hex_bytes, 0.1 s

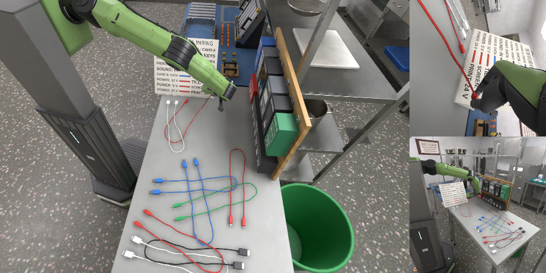R 59 732 858, 26 71 65, -91 -5 42, 2, tips 15 35 124, 16 58 126, 6 45 62, -10 42 56. Base. Camera 1628, 2 79 61, 100 -2 0

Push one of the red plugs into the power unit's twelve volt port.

7807958598AC83582FFFF800800800800800800800800800800800800800800800
